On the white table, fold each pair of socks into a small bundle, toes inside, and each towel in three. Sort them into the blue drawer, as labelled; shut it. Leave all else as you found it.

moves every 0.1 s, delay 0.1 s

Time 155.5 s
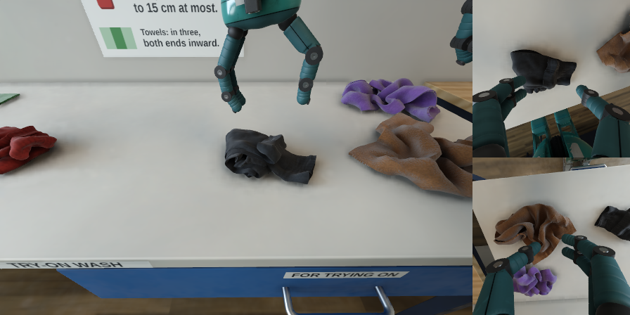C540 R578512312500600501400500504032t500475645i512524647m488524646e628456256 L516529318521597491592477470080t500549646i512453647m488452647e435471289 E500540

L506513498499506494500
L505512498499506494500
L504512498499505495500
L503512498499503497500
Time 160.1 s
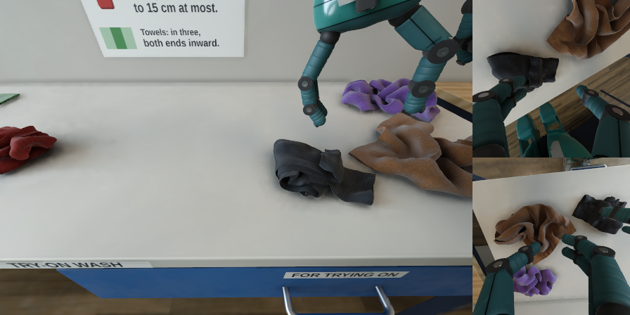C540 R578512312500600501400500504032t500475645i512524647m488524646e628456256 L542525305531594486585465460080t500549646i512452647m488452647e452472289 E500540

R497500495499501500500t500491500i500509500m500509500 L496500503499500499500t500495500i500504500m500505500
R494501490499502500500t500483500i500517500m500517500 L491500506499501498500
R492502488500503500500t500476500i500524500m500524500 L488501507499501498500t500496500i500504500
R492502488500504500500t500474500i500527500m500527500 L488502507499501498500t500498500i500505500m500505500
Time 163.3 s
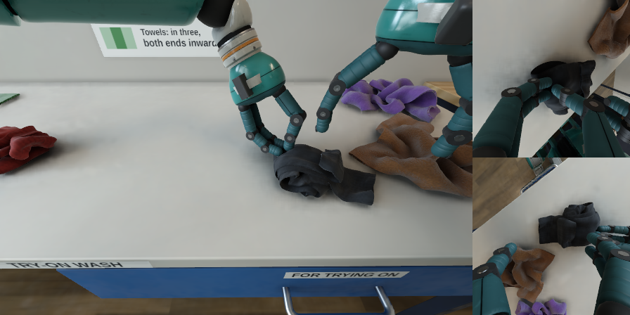C540 R547532302500600500413500549110t500436646i512563647m488563647e614468272 L524548317547584473573446458000t500507644i512495645m488494645e438491285 E500540

Li500501500
Lt500501501i500499501m500499501
L500502500t500502501
L500504500i500499501m500498501
L500506500t500502501
L500506500499500500500i500499500
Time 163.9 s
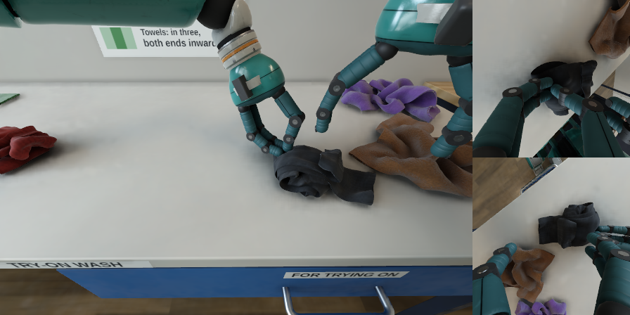C540 R547532302500600500413500549110t500436646i512563647m488563647e614468272 L524549317547584473573446458000t500508644i512494646m488494646e438492285 E500540

L500506500m500499501
L500506500
Li500498501
L500500500
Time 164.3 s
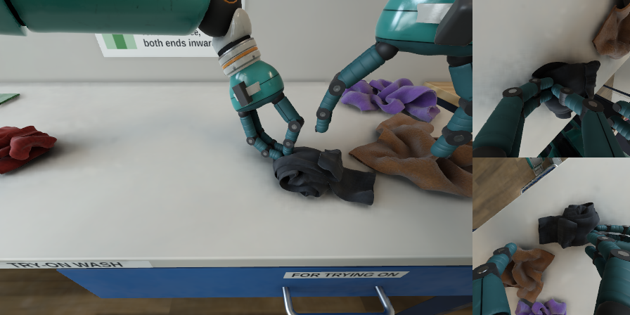C540 R547532302500600500413500549110t500436646i512563647m488563647e614468272 L524551317547584472573445459000t500509645i512496645m488495645e439493285 E500540

L500499500
hold
hold
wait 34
R500506500
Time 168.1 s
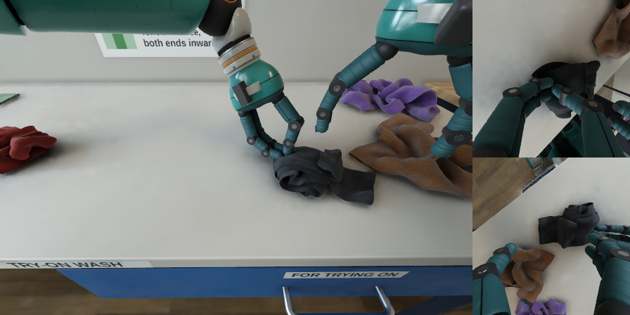C540 R547532302500600500413500549110t500436646i512563647m488563647e614468272 L524550317547584472573445459000t500509645i512495645m488495645e439492285 E500540

R500511500
R500513500 L500501501
R500512500
R500512500
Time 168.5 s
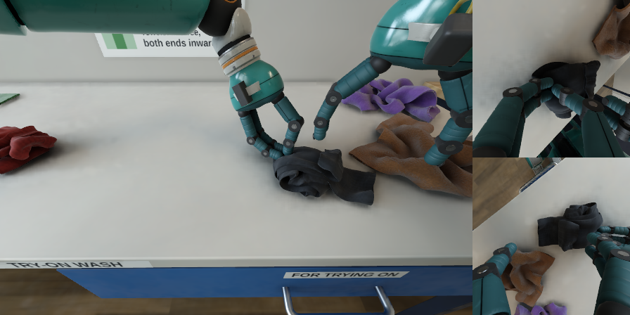C540 R547536302500600500413500549110t500436646i512563647m488563647e614470272 L524550317547584472573445459000t500509645i512495645m488495646e439492285 E500540

R500513500
R500512500
R500511500
R500510500
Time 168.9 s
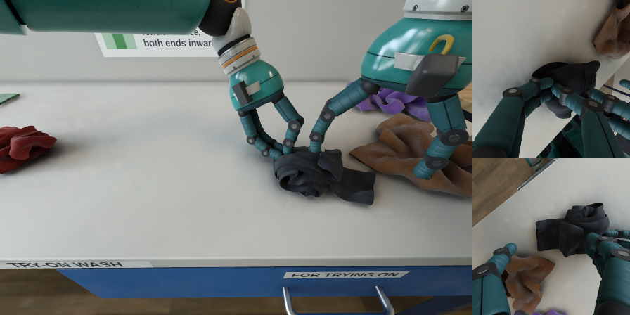C540 R547541302500600500413500549110t500436646i512563647m488563647e614473272 L524550317547584472573445459000t500509645i512495645m488495646e439492285 E500540

R500510499500501500500
R500508499
R500507499
R501505498
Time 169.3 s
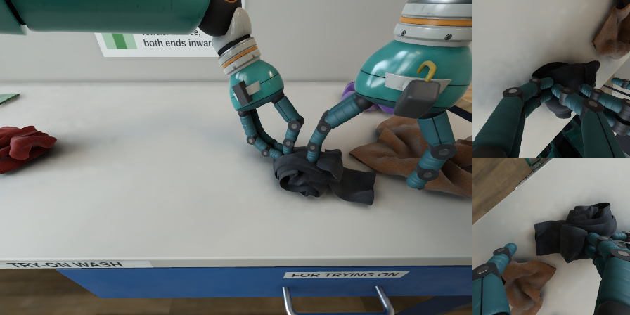C540 R547545301500600500413500550110t500436646i512563647m488563647e614475272 L524550317547584472573445459000t500509645i512495645m488495646e439492285 E500540

R504503496
R509502494
R514502492
R516501492
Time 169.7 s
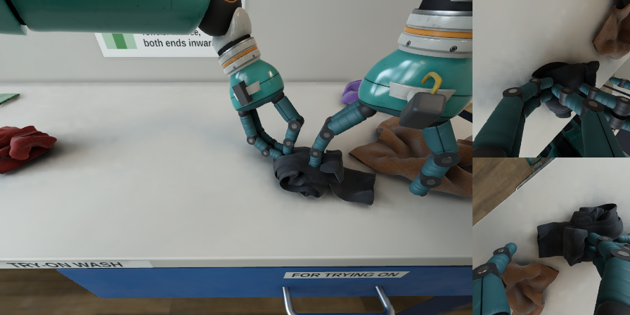C540 R550546299500600500413500550110t500436646i512563646m488563647e617475269 L524550317547584472573445459000t500509645i512495645m488495646e439492285 E500540

R515501492
R514502492
R514502492
R514502493
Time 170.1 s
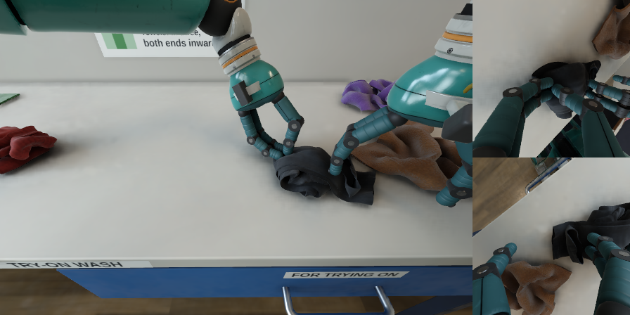C540 R556547296500600500413500550111t500436646i512564646m488563647e622474264 L524550317547584472573445459000t500509645i512495645m488495646e439492285 E500540

R514504492
R515505492
R515504492
R514503492
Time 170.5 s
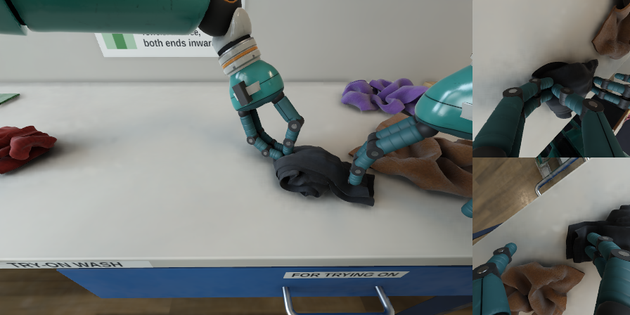C540 R562549292500600500413500550111t500436646i512564646m488563647e627472258 L524550317547584472573445459000t500509645i512495645m488495646e439492285 E500540

R512501493
R509494495
R507488497
R504485498
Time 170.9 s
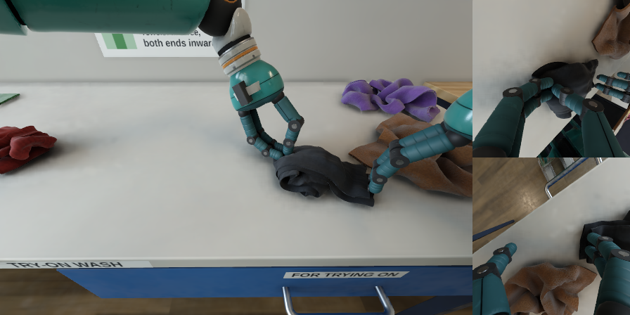C540 R567547290500600500413500550111t500436646i512564646m488563647e630469254 L524550317547584472573445459000t500509645i512495645m488495646e439492285 E500540

R501485499
R500486500
R500486500
R500487500
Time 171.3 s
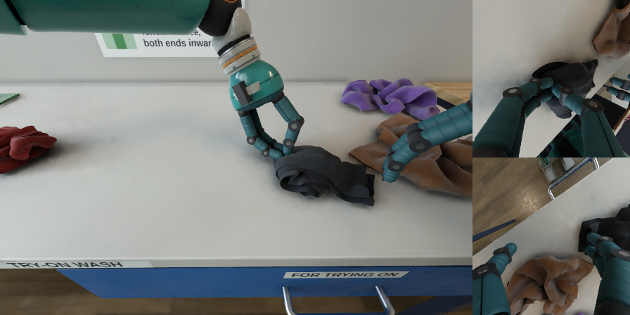C540 R568541289500600500413500550111t500436646i512564646m488563647e631466253 L524550317547584472573445459000t500509645i512495645m488495646e439492285 E500540

R499488501
R499489501e500491500
R499489501
R498489501
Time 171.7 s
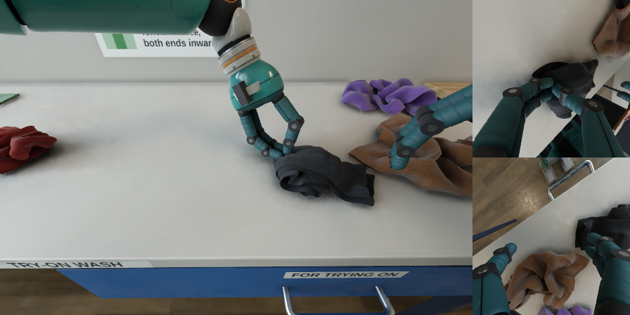C540 R567536289500600500413500550111t500436646i512564646m488563647e631463253 L524550317547584472573445459000t500509645i512495645m488495646e439492285 E500540

R498490501
R498490502
R498491502
R497491502
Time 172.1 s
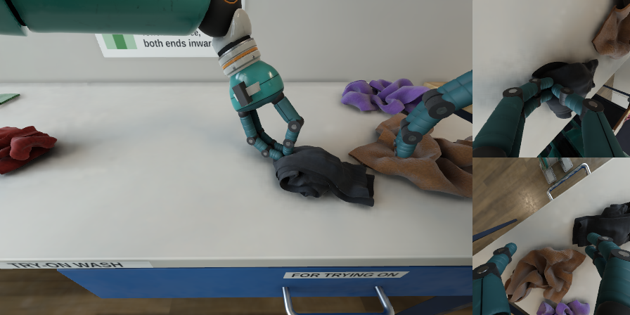C540 R566531290500600500413500550111t500436646i512564646m488563647e630461254 L524550317547584472573445459000t500509645i512495645m488495646e439492285 E500540

R497492502
R497492502
R497492502
R498495501
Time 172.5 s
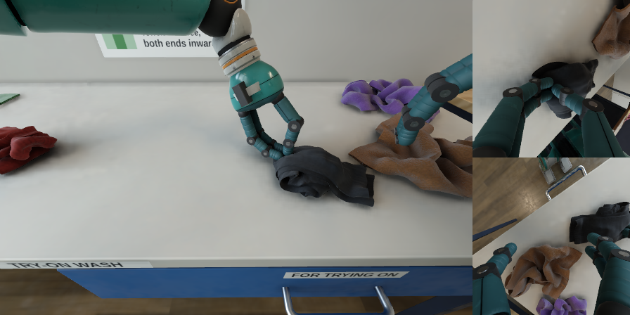C540 R565528291500600500413500550111t500436646i512564646m488563647e629460255 L524550317547584472573445459000t500509645i512495645m488495646e439492285 E500540

hold
R500500500
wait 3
L499492501
L498484501t500503500i500496501m500495501
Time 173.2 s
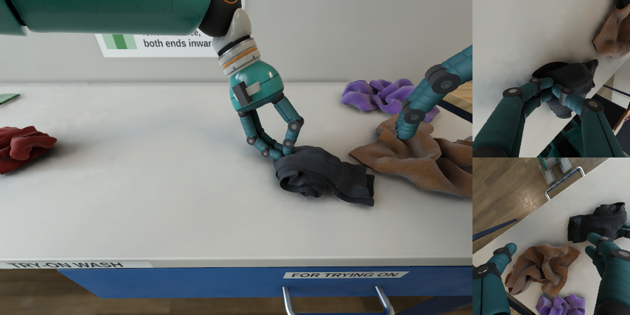C540 R565527291500600500413500550111t500436646i512564646m488563647e629460255 L524550317547584472573445459000t500509645i512495645m488495646e439492285 E500540

L498480501501499501500t500508501i500490501m500490501
L497480501501498503500t500513501i500485501m500485501
L494478502503496507500t500512500i500486500m500486500
L492477502504494510500
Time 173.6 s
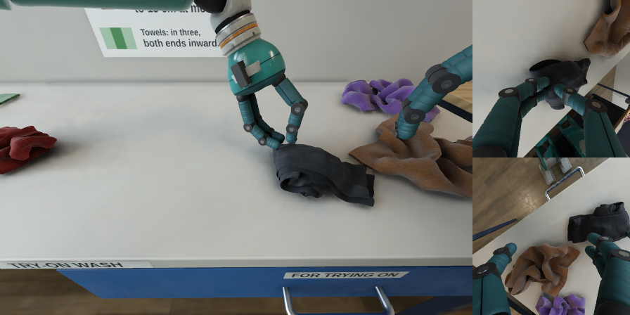C540 R565527291500600500413500550111t500436646i512564646m488563647e629460255 L522542318545586475576448460018t500519646i512484647m488484647e436486287 E500540

L488476502505492513500
L484476502505491514500
L480477502505491514500
L477479502505491514500
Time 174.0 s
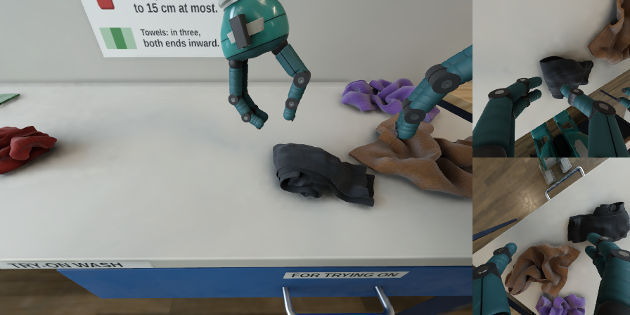C540 R565527291500600500413500550111t500436646i512564646m488563647e629460255 L516532319530594486588467466030t500524645i512477646m488477646e433474289 E500540

L474481502504492513500
L473484502504493513500
L474489501504493511500
L476491501504494510500
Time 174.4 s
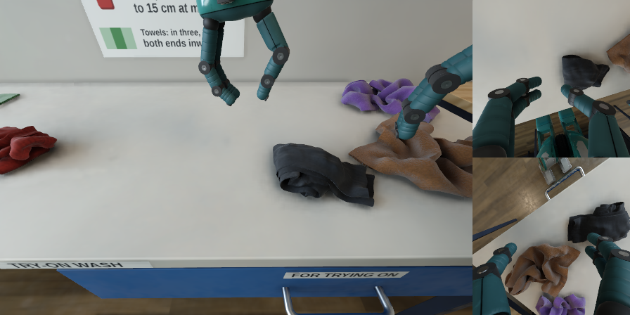C540 R565527291500600500413500550111t500436646i512564646m488563647e629460255 L504524320512599495596487476030t500524645i512477646m488477646e429465289 E500540

L477494502503495509500
L480496502502496507500
L487498501501497504500
hold
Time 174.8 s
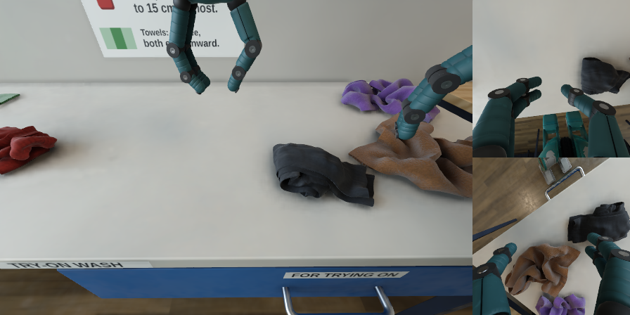C540 R565527291500600500413500550111t500436646i512564646m488563647e629460255 L495522320501600500599499483030t500524645i512477646m488477646e426462288 E500540

L500500500500500501500
hold
R500500503
R499501515
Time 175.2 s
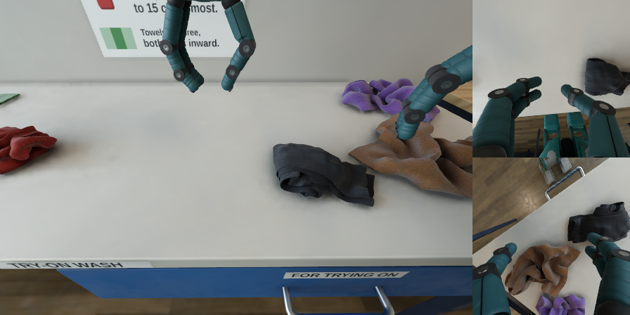C540 R565527291500600500413500550111t500436646i512564646m488563647e629460255 L494522320500600500599500483030t500524645i512477646m488477646e426461288 E500540

R497502528
R497504536
R497506539
R497510536501500501500
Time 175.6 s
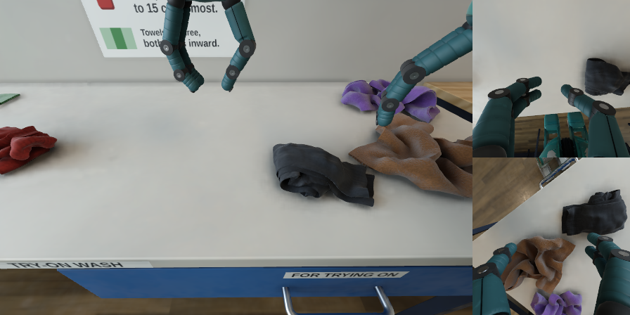C540 R564528303500600500413500550111t500436646i512564646m488563647e624463263 L494522320500600500599500483030t500524645i512477646m488477646e426461288 E500540

R497514530
R499516519
R499518509
R500520503
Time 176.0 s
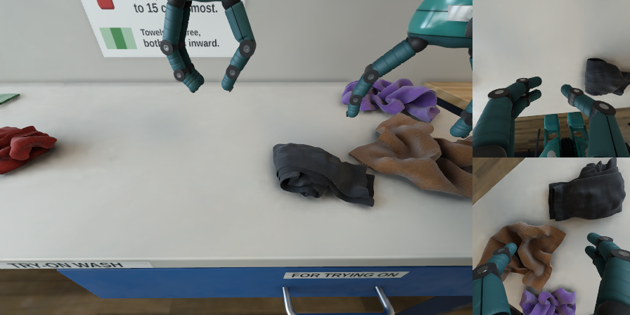C540 R563534314500600500413500550110t500436646i512564646m488563647e620468267 L494522320500600500599500483030t500524645i512477646m488477646e426461288 E500540

R500521500e498507502
R500514500
hold
hold
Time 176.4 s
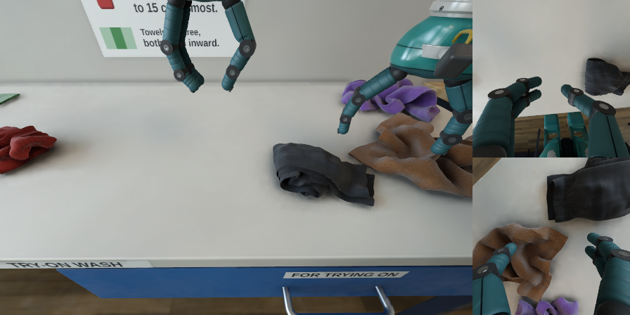C540 R563541315500600500413499550110t500436646i512564646m488563647e619470267 L494522320500600500599500483030t500524645i512477646m488477646e426461288 E500540

hold
hold
R500503500
R500505500
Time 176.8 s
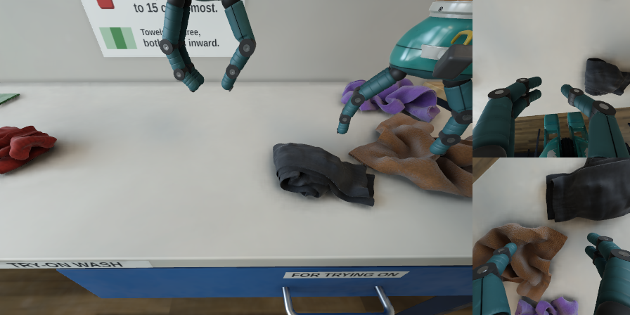C540 R563542315500600501413499550110t500436646i512564646m488563647e619470267 L494522320500600500599500483030t500524645i512477646m488477646e426461288 E500540

R500506499
R500506500
R500506500
R500506500
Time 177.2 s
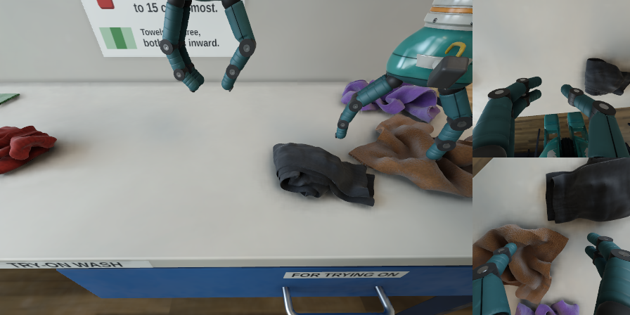C540 R563544315500600501413499550110t500436646i512564646m488563647e619471267 L494522320500600500599500483030t500524645i512477646m488477646e426461288 E500540

R500506499
R500506499499500500500
R500506500
R500506500
